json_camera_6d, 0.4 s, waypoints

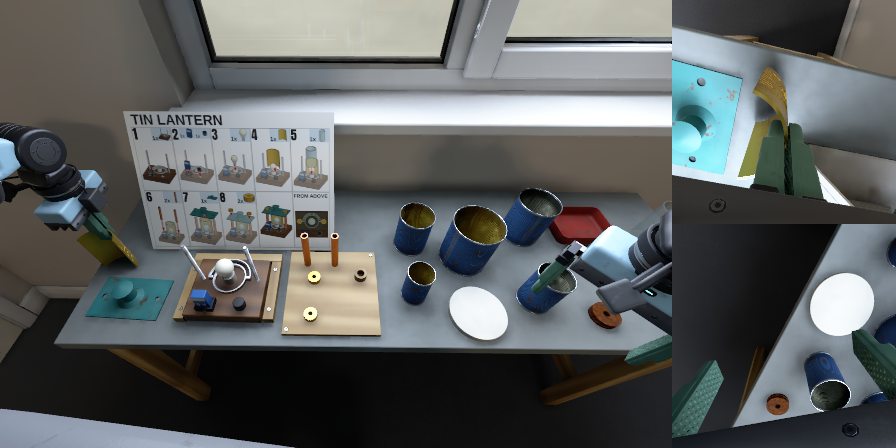R 323 120 391, 0 64 77, -63 -60 49, 110. L -477 17 626, -1 64 77, 2 -77 64, 3. Base. Head 6 50. Camera 582, 0 -64 -77
{"right": {"position": [0.323, 0.120, 0.391], "rotation": [-0.776, 0.484, -0.404, -0.631, -0.600, 0.493], "gripper": 0.110}, "left": {"position": [-0.477, 0.017, 0.626], "rotation": [-1.000, -0.018, 0.005, 0.017, -0.766, 0.642], "gripper": 0.003}, "base": [0.000, 0.000, 0.000], "head": [0.107, 0.871]}

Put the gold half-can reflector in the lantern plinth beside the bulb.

{"right": {"position": [0.323, 0.121, 0.391], "rotation": [-0.775, 0.485, -0.405, -0.632, -0.599, 0.492], "gripper": 0.110}, "left": {"position": [-0.369, -0.043, 0.530], "rotation": [-1.000, -0.018, 0.005, 0.017, -0.767, 0.641], "gripper": 0.000}, "base": [0.000, 0.000, 0.000], "head": [0.107, 0.871]}
